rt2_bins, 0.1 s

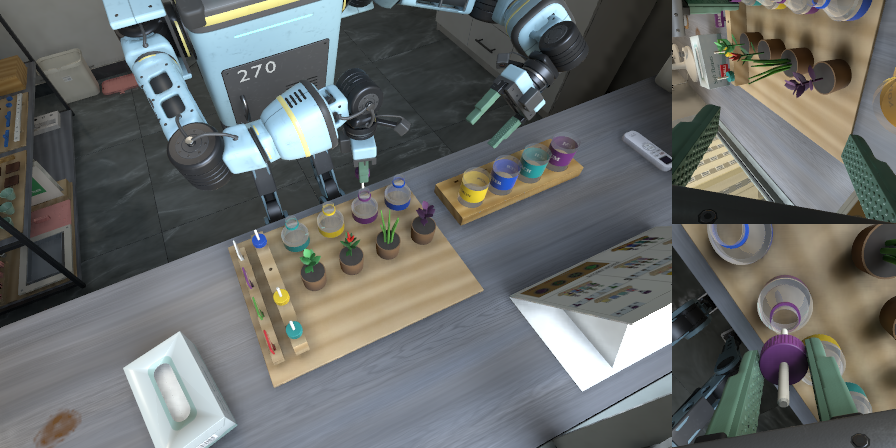R 391 80 169, 0 1 -100, 95 -30 0, 32. L 475 326 251, 11 -79 -60, 19 61 -77, 90. Base. Camera 960 -185 841, -56 18 -81, 40 91 -7

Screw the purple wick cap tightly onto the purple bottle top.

0 128 128 128 128 128 128 191 128 128 131 120 161 144 46 128 128 128
